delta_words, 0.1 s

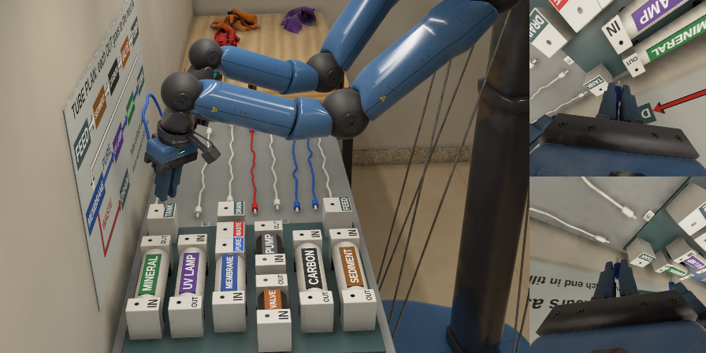R -216 693 1400, -32 88 -35, 71 -2 -71, 13. L -216 683 1200, -23 97 8, -66 -10 -75, 13. Base. Camera 848, -1 48 88, 100 3 0

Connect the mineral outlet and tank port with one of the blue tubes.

R left 12 up 1 near 49 tipaway 0 close 13 L left 12 down 6 near 25 tipaway 6 ccw 5 tipleft 5 close 13 B500500500
